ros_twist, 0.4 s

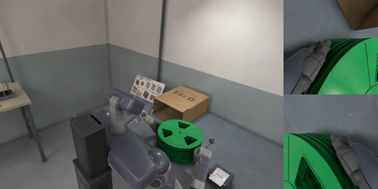R 560 -114 99, 28 93 -25, 47 -36 -81, 29, tips 55 104 74, 26 143 97, 4 153 102, -18 144 98, -39 123 85. L 561 115 99, 26 -93 -24, -48 -35 81, 31, tips 55 -104 74, 27 -144 97, 4 -155 100, -18 -145 93, -40 -123 85. Base. Camera -335 -556 996, 60 65 -46, 74 -67 2

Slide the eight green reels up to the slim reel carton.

right_twist: {linear: {x: -0.001, y: 0.002, z: 0.001}, angular: {x: 0.00, y: 0.00, z: 0.00}}
right_gripper: {position: 0.015}
right_thumb: {thumb_x: 0.000, thumb_y: 0.000, thumb_z: 0.000}
right_index: {index_x: 0.000, index_y: 0.000, index_z: 0.000}
right_middle: {middle_x: 0.000, middle_y: 0.000, middle_z: 0.000}
right_ring: {ring_x: 0.000, ring_y: 0.000, ring_z: 0.000}
right_little: {little_x: 0.000, little_y: 0.000, little_z: 0.000}
left_twist: {linear: {x: -0.001, y: 0.002, z: 0.000}, angular: {x: 0.00, y: 0.00, z: 0.00}}
left_gripper: {position: 0.015}
left_thumb: {thumb_x: 0.000, thumb_y: 0.000, thumb_z: 0.000}
left_index: {index_x: 0.001, index_y: 0.002, index_z: 0.000}
left_middle: {middle_x: 0.001, middle_y: 0.002, middle_z: 0.004}
left_ring: {ring_x: 0.003, ring_y: 0.002, ring_z: 0.007}
left_little: {little_x: -0.003, little_y: 0.000, little_z: -0.002}
cmd_vel: {linear: {x: -0.025, y: 0.024}, angular: {z: 0.000}}
